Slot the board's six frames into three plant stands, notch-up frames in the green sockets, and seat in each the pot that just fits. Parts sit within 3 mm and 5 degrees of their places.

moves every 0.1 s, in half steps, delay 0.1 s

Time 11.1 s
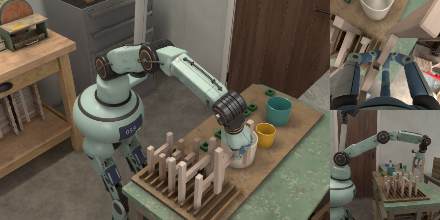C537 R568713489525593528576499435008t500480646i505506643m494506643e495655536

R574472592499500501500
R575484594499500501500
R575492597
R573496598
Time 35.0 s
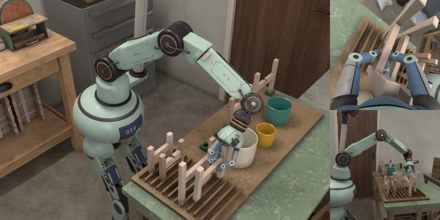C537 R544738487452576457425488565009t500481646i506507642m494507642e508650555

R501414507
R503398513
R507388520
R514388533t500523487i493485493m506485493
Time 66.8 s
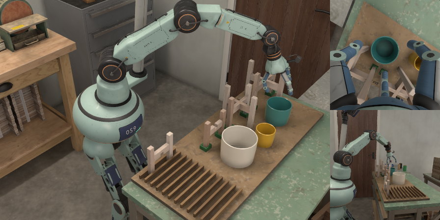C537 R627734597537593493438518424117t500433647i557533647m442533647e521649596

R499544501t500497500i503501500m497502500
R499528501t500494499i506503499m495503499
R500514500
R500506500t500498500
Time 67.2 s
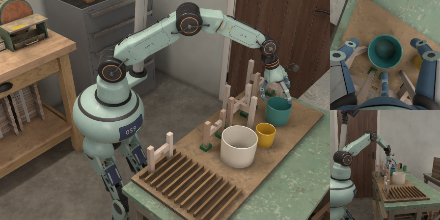C537 R627741597537593493438519424128t500427646i562536647m438536646e522651596

Ri501501500m499501500
hold
hold
R501520501
R504540502
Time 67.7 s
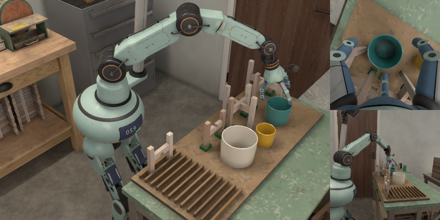C537 R627741597537592493438519424131t500427647i564537647m437537646e523652596

R503556500
R500562500t500505500i496498500m504497500
R500552500
R500534500t500503500i499499500m501499500
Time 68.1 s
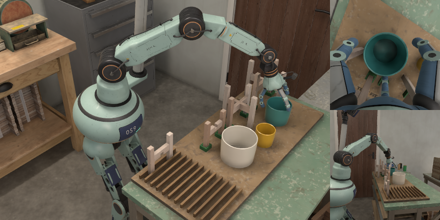C537 R627754597537593493438519424126t500429647i562536647m439536646e526657596

R500518500t500504501i494496502m507496502
Rt500501500i499499500m501500500
Rt500502501i494496501m507496501
Rt500508501i487493501m514492501
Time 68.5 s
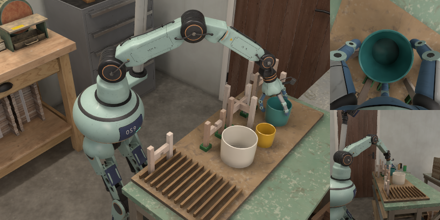C537 R627757597537593493438519424118t500433647i558533648m442533647e526658596

R500500500t500518501i476486500m525485500
Rt500526499i466481496m535480496
Ri465481496m535481495
R500498500m535481495
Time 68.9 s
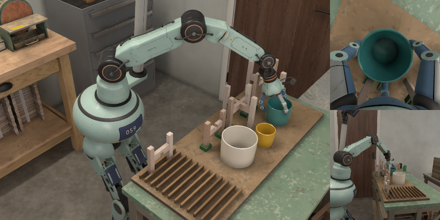C537 R627757597537593493438519424107t500439648i554531648m446531648e527658596

R500484500
R499470499
R500462500m535480495
R499464501
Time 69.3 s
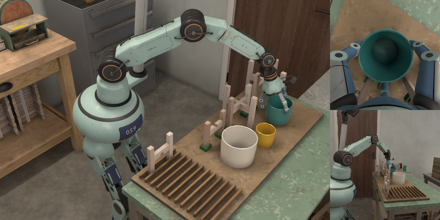C537 R627753597537593493438519424107t500440648i554531648m446531647e525656596

R500476500
R500490500
hold
hold
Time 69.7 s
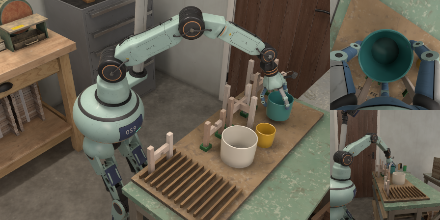C537 R627750597537593493438519424107t500440648i554531648m446531648e525655596

R499476501
R497452500
R492420499
R485398498501498501500
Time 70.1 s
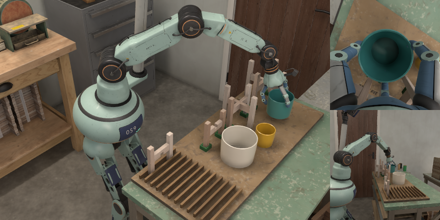C537 R627743597537593493438519424107t500440648i554531648m446531648e522650596

R469388498500498503500m535481495
R455392497
R435402496
R414414493
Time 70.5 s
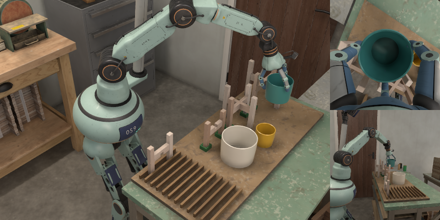C537 R619720597536593493439518423107t500440648i554531648m446531648e510636595

R397440492500500503500
R386458492
R389472492
R394478492
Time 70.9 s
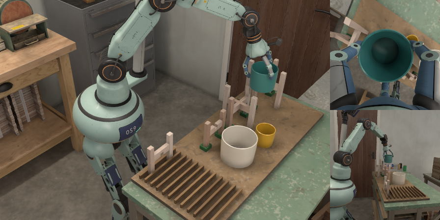C537 R597708595536593493439518423107t500440648i554531648m446531647e489620593

R420492494
R445508495
R473524497i466480495m536482495
R492530499
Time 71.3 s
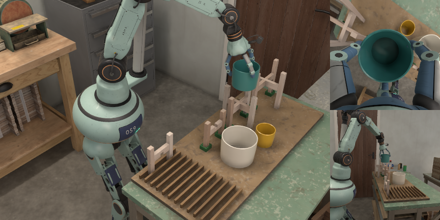C537 R581708593536593493439518423107t500440648i554531648m447531648e478615592

R499524501500500503500
R500512500
R500504500
hold
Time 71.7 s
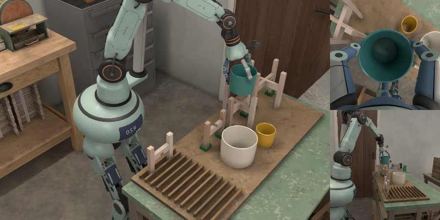C537 R581712593535593493439517423107t500440648i554531648m447532648e480616592

hold
R499514501499502499500
R499532501
R499544501
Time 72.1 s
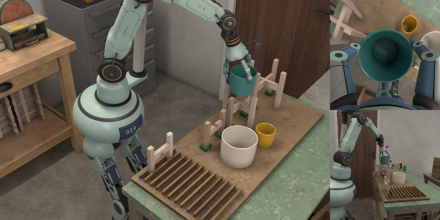C537 R581716594535593492438517423107t500440648i554531648m447532648e482617592

R500548500
R499550499
R497546500
R499532501
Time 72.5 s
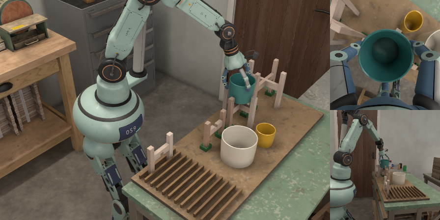C537 R581725593535593492438517423107t500440648i554531648m447532648e486619592

R500520500
hold
hold
hold
